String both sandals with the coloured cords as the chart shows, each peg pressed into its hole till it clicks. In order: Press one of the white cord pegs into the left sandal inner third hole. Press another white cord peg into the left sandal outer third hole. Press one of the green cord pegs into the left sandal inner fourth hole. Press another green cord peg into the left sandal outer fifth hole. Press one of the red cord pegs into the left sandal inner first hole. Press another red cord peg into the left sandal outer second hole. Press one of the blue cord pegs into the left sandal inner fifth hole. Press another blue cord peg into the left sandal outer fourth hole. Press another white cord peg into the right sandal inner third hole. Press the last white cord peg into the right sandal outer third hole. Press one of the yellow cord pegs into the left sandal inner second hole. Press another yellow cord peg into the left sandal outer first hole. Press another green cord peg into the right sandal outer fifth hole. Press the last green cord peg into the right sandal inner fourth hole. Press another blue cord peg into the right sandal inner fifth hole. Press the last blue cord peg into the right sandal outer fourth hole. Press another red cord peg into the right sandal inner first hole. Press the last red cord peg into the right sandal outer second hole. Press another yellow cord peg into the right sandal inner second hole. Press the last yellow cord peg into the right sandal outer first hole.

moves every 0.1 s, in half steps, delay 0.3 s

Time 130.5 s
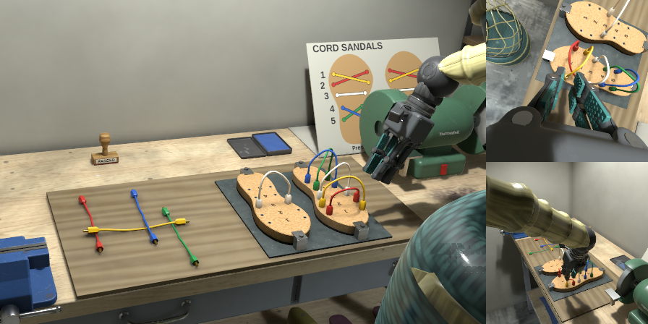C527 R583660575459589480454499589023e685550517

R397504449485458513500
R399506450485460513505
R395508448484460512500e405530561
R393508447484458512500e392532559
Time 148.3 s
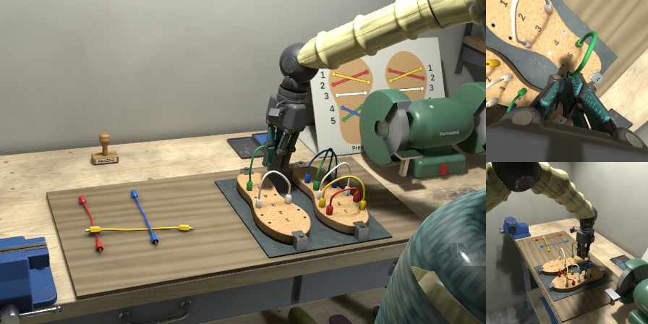C527 R531672597487599491435498576013e619553540

R509514468492516512500
R506514482495506504500
R500508494
hold
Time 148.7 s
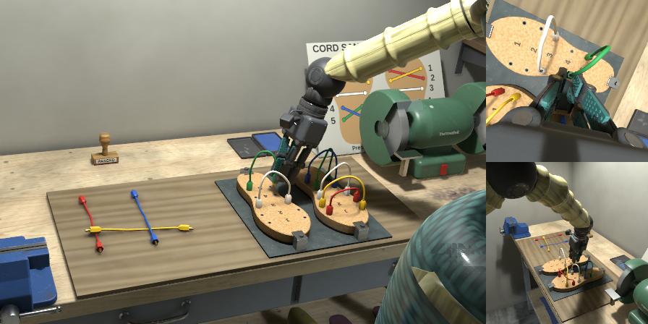C527 R535675586470594486455499589013e635554540

hold
hold
R499500498
hold
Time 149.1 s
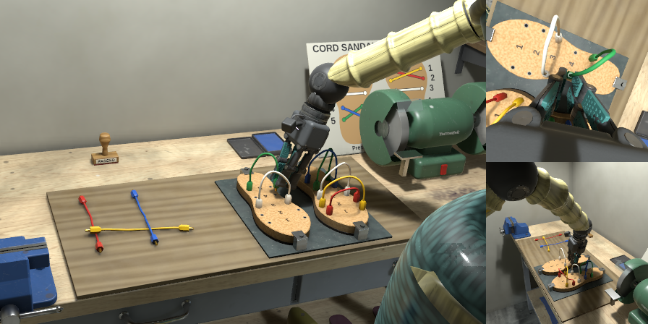C527 R535676585469594485456500590013e636555540

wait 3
R499504498
R499508498
R499508498
R499506498
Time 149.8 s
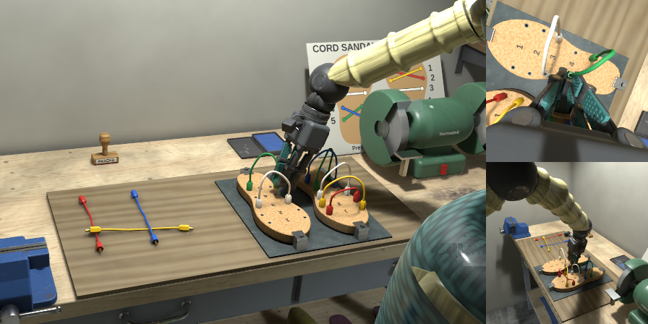C527 R535676585469594485456500590013e636554540

R500508497
R500510497
R500510500
R499510498e504508505
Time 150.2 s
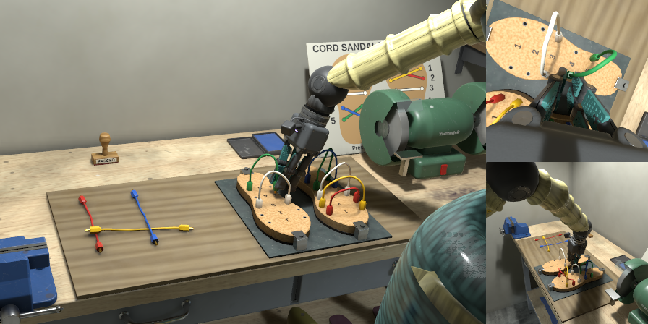C527 R535678585469594485456500590013e636555541

hold
hold
hold
R499510498502500499500
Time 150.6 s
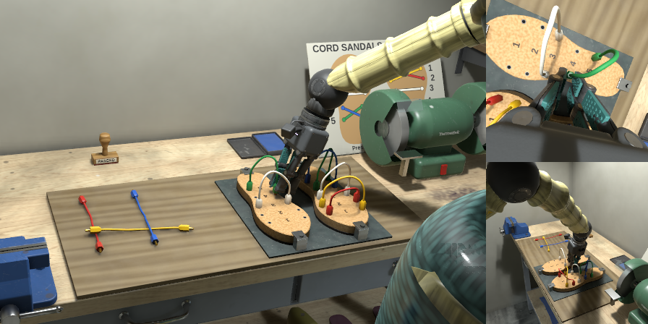C527 R535680585469594485456500590013e636556541

R499516498
R499520498
R500522500
hold
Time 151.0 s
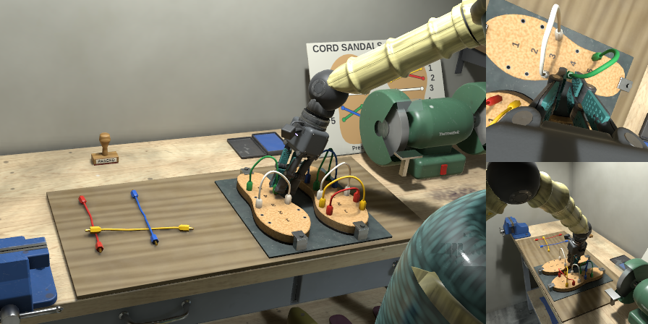C527 R535680585469594485456500590013e636557542

R499514498
hold
hold
R499508498500500497510
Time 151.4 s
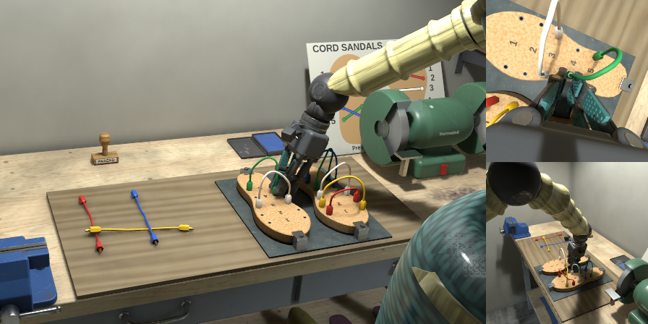C527 R535682585468594485456500590013e636558542

R499502498500500497506
hold
R500492497
R503484500
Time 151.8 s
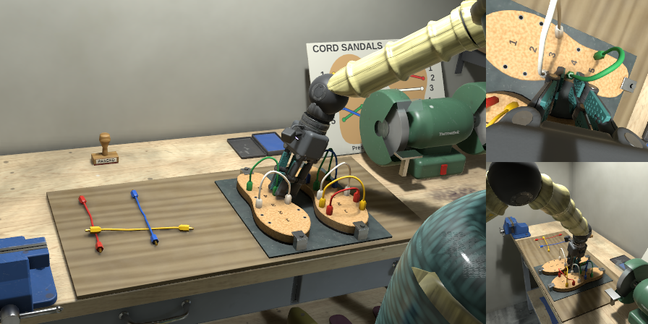C527 R535682585469594485456500590023e636558542

R503472503
R507442505500498500500e528484486
R510416502500492503500e542482482
R500402497497480508500e543494489
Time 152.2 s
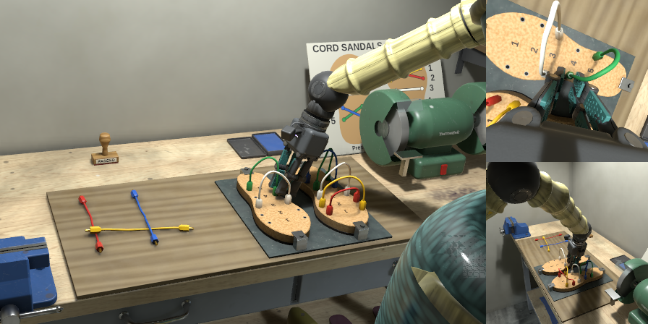C527 R535680585469594485456500590019e635556541

R481408487492468512507
R452436472488458513500
R428466457485454513513
R410490445483452514500e446550539
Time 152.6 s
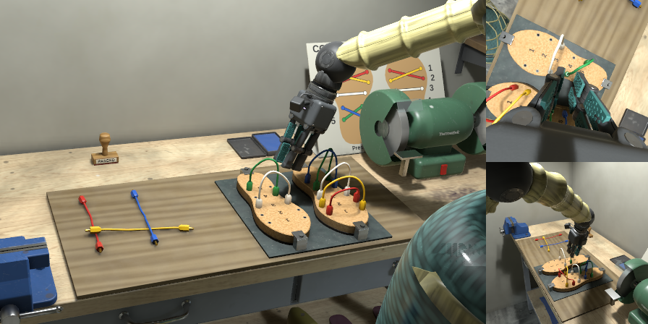C527 R536662585467592480447499585019e643553538

R404502441483452514506e430556542
R405508442482452513500e412554536
R404510441481452511503e398554532
R401512438478452508500e386558527
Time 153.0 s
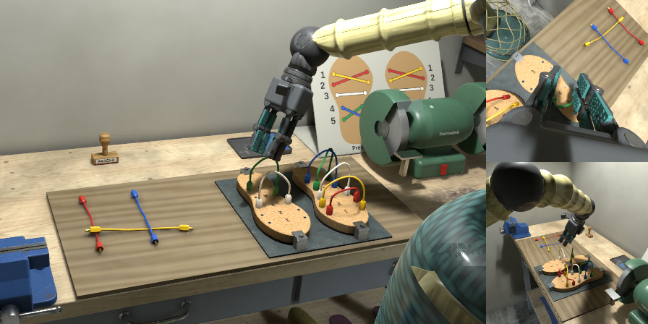C527 R520655575468586459421500561036e638560544

R401510438478452508500
R399512439478454506500
R402516439479454503500
R406532441477452501500e352578491
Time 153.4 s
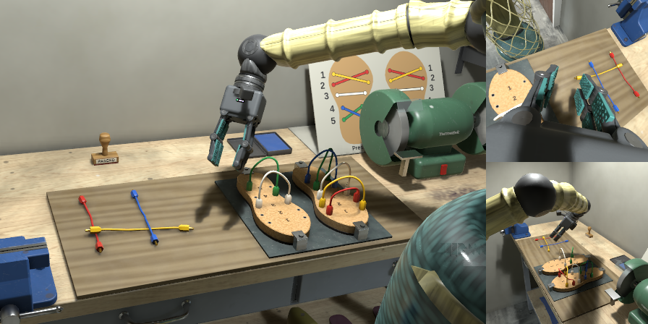C527 R499656563481576438404500529042e616571550

R413548446477452501500e351594484
R427572455479454497500e352604472
R443584465480458496500
R462574475486470496500
